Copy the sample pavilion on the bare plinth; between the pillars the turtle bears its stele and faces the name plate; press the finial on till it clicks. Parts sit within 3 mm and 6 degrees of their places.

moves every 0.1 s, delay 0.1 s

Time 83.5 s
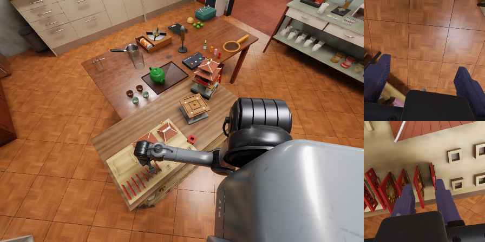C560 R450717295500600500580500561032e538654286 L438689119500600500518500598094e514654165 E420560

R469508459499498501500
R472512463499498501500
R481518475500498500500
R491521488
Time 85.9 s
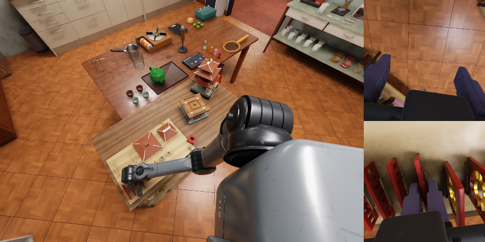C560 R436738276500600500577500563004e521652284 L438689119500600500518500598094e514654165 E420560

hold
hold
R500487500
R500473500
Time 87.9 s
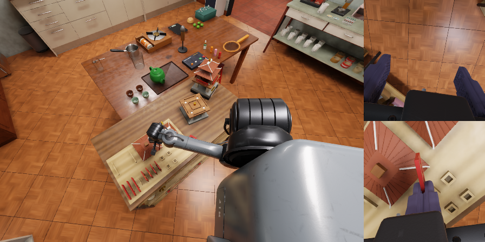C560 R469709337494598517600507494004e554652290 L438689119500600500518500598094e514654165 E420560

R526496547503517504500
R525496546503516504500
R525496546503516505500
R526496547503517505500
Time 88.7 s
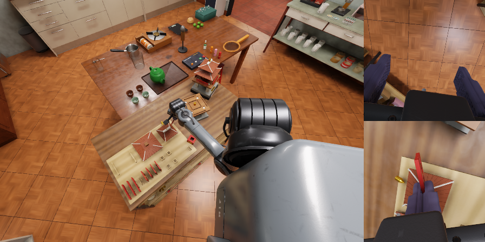C560 R491706376490596528583523450004e545654285 L438689119500600500518500598094e514654165 E420560

R525496546503516506500
R524495547503516506500
R525495547502516506500
R525495547502516507500
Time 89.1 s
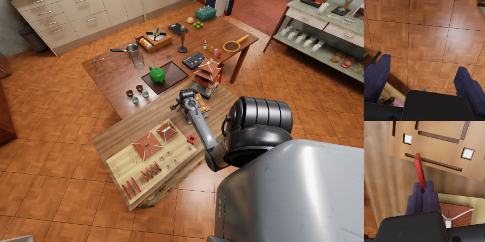C560 R502704397489594533566532432004e535653292 L438689119500600500518500598094e514654165 E420560

R525496546503516507500
R525498545502515507500
R521504539502513506500
R515509530502511505500
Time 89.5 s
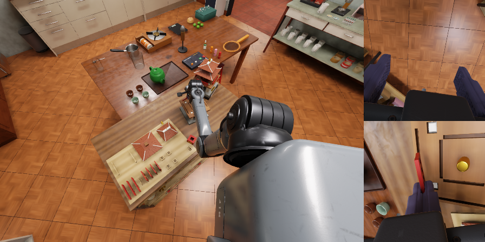C560 R514705418487591539543541419004e526651305 L438689119500600500518500598094e514654165 E420560

R509513516501506503500
R503513505
R500508500
hold
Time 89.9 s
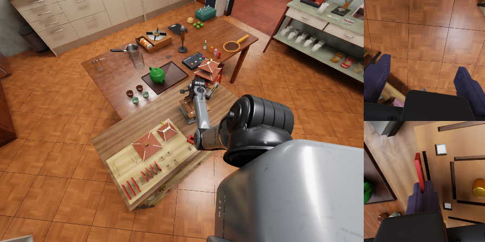C560 R515709421486590540539542418004e525649308 L438689119500600500518500598094e514654165 E420560

hold
hold
hold
R500505500500501500500
R500510500
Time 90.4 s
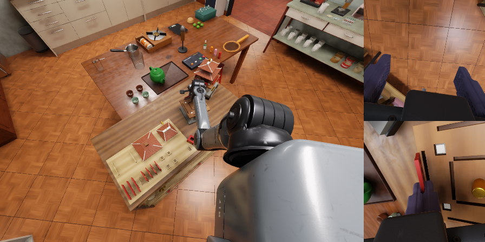C560 R515710421487590540539542418004e525649308 L438689119500600500518500598094e514654165 E420560

R500508500
R500505500499500499500
R499502500493500497500
R499501500486500494500
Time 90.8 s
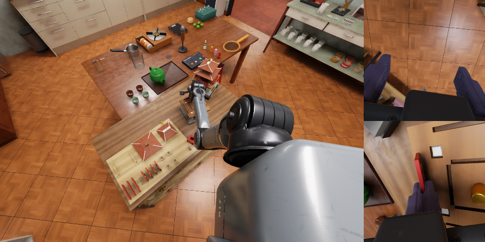C560 R515712421490594534540535415004e526649311 L438689119500600500518500598094e514654165 E420560

R499501501484500492500
R498501501484500492500
R498501500483500492500
R497501500484500493500
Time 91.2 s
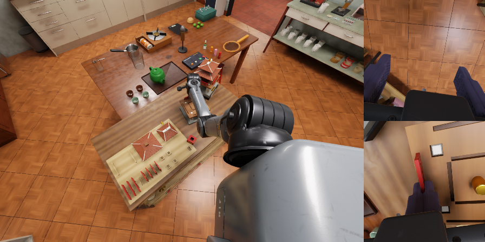C560 R514713421501599512542510410004e529642327 L438689119500600500518500598094e514654165 E420560

R498501500490500496500
R499501501495500499500
R499501500498500502500
R499501501499500503500
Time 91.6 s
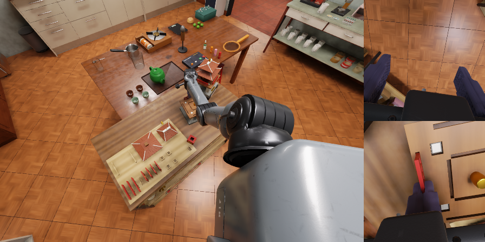C560 R514713421503600501543500410004e528637334 L438689119500600500518500598094e514654165 E420560

R500502500499500503500
R501502501499500502500
hold
hold
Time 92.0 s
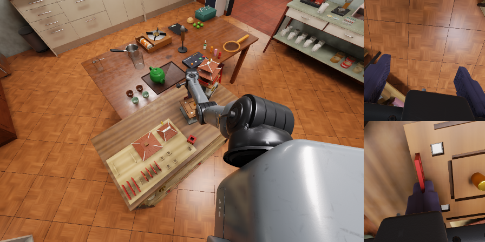C560 R514714422501600500543500410004e527636335 L438689119500600500518500598094e514654165 E420560

hold
R501501501
R501502501
hold
hold
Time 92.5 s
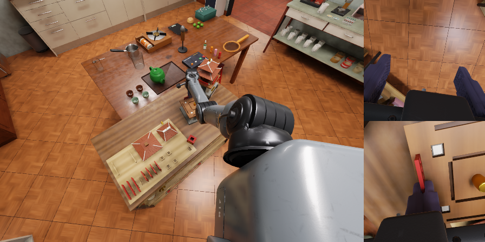C560 R514714422500600500543500410004e527636336 L438689119500600500518500598094e514654165 E420560

R500501500500500500516
hold
hold
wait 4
R500500500
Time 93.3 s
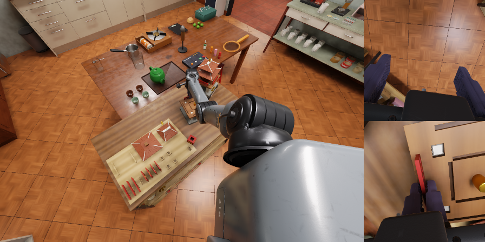C560 R514715422500600500543500410020e527636336 L438689119500600500518500598094e514654165 E420560

hold
hold
hold
R500489500
R499479499
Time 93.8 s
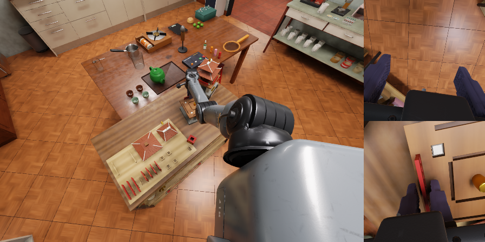C560 R514714422500600500543500410020e528637335 L438689119500600500518500598094e514654165 E420560

R496479493500498500500
R491485483500495500500
R483493469500490500500
R477500459499486500500
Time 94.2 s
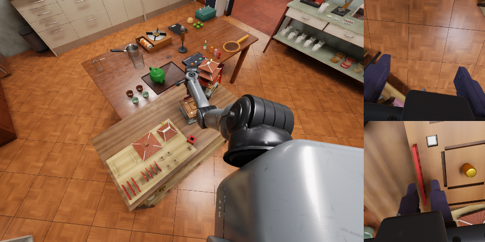C560 R511705417500600501548500412020e529643326 L438689119500600500518500598094e514654165 E420560

R474503454499485500500
R474504454500485500500
R475505454500484500500
R475505454499484500500
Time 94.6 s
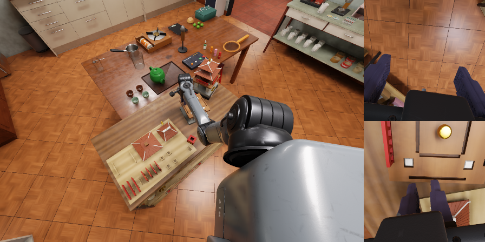C560 R500707397501600501567500425020e531650309 L438689119500600500518500598094e514654165 E420560

R474504455499484500500
R474504455499484500500
R474505454499484500500
R474505454500485501500
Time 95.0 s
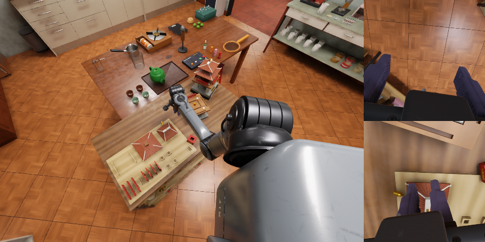C560 R489708376501600500583499444020e534653296 L438689119500600500518500598094e514654165 E420560

R475504455500485501500
R475504455499484500500
R474504455499484500500
R474504455500485500500
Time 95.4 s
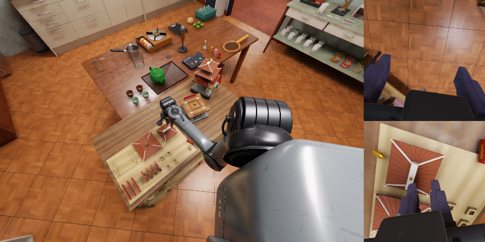C560 R476710353500600500595500469020e538654288 L438689119500600500518500598094e514654165 E420560

R474504455500485500500
R475504455499484500500
R475504455499484501500
R474504455500485501500
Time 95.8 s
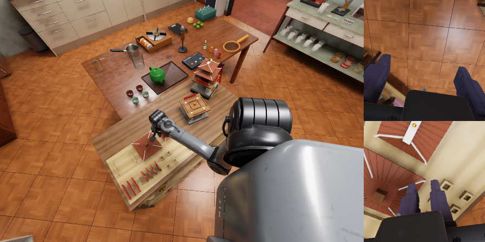C560 R466712335501600500599499490020e541654285 L438689119500600500518500598094e514654165 E420560

R474504454500485500500
R474504455499484500500
R474504455499484500500
R474503455500484500500
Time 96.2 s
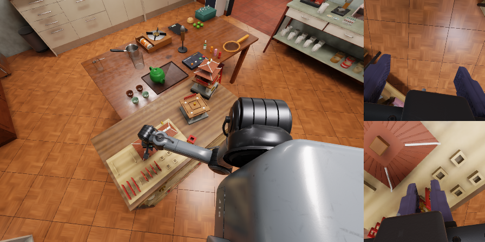C560 R454714315501600500599499514020e539654286 L438689119500600500518500598094e514654165 E420560

R475504455500485500500
R474504455499485501500
R474504454499484501500
R475505454499484500500
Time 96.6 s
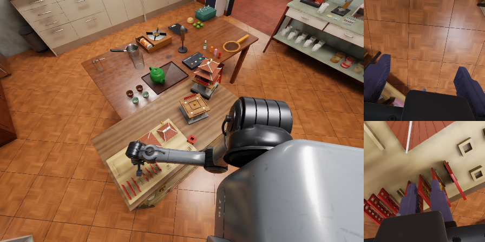C560 R443716294500600500593500537020e531653286 L438689119500600500518500598094e514654165 E420560

R475509456500485500500
R476513458500485500500
R482520468499487500500e477495497
R488524479499491501500
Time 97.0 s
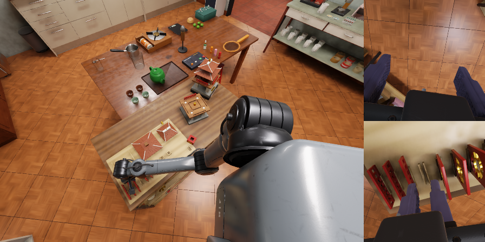C560 R432721275501600500581499558020e520652284 L438689119500600500518500598094e514654165 E420560

R495522491500495501500
R499516496
R500508500499500500500
R500502501
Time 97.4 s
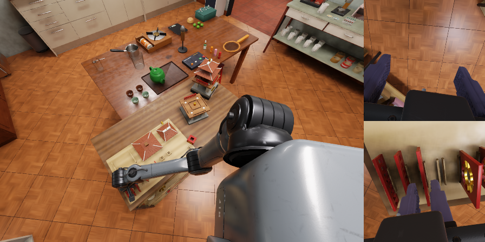C560 R430729271500600500577500563020e516651284 L438689119500600500518500598094e514654165 E420560

hold
hold
R500510500
R500519500
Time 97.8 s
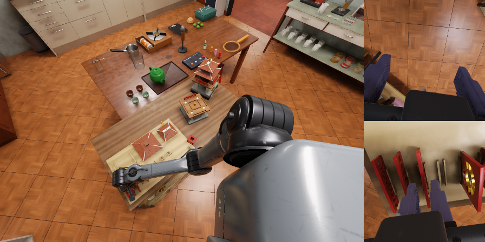C560 R430730271500600500577500563020e516650284 L438689119500600500518500598094e514654165 E420560

R500519499
R500514500
R500507501
hold
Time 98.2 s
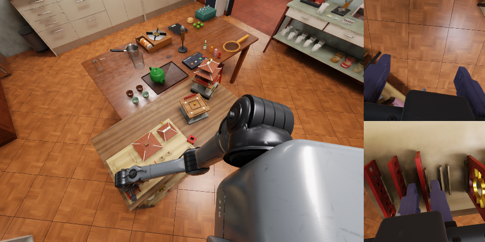C560 R430738271500600500577500563020e513650284 L438689119500600500518500598094e514654165 E420560

hold
R500500500500500500480
R500500500
hold
hold
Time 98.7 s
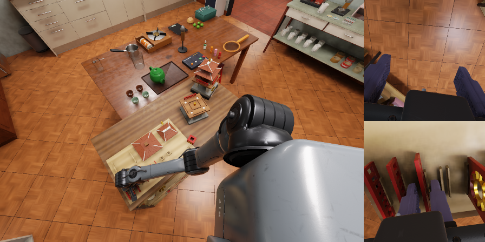C560 R430738271500600500577500563005e513650284 L438689119500600500518500598094e514654165 E420560

hold
hold
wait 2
R500487500
R501473501
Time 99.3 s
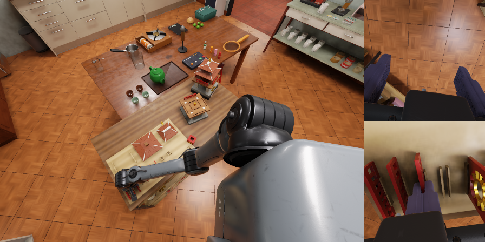C560 R430737271500600500577500563004e514650284 L438689119500600500518500598094e514654165 E420560

R504463505
R509459511
R517463522501501498500
R525471532502502496500
